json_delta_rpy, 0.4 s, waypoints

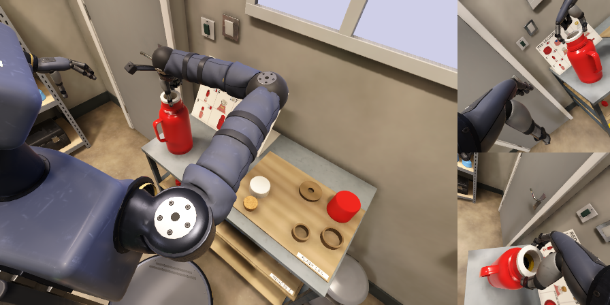R 579 30 277, 0 0 -100, 92 40 0, 70, tips 15 4 124, 24 89 125, 6 89 125, -10 41 56, -22 42 51. L 530 362 291, 21 -15 -97, -79 55 -26, 96, tips 15 12 123, 21 -106 124, 4 -106 125, -13 -107 122, -28 -104 102. Camera -62 -322 817, 62 12 -78, 23 -97 3

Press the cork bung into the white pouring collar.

{"right": {"position": {"x": -2.2, "y": -2.3, "z": 22.3}, "rotation": {"roll": 0.0, "pitch": 0.1, "yaw": 0.0}, "grip": 0.92, "thumb": {"thumb_x": -0.1, "thumb_y": -9.4, "thumb_z": 0.0}, "index": {"index_x": 0.0, "index_y": 8.2, "index_z": 0.0}, "middle": {"middle_x": 0.0, "middle_y": 8.1, "middle_z": 0.1}, "ring": {"ring_x": 0.0, "ring_y": -1.0, "ring_z": 6.0}, "little": {"little_x": 0.0, "little_y": -1.0, "little_z": 3.0}}, "left": {"position": {"x": -0.4, "y": -0.3, "z": 0.3}}}
